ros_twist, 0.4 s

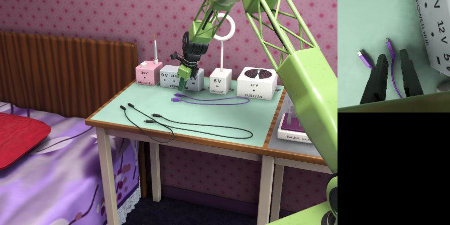R 1033 -7 39, 37 9 -93, 62 -76 17, 22. Camera -455 729 737, 82 -37 -44, -42 -90 -3

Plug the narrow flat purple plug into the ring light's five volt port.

twist: {linear: {x: 0.028, y: 0.029, z: -0.066}, angular: {x: 0.40, y: 0.11, z: 0.30}}
gripper: {position: 0.018}
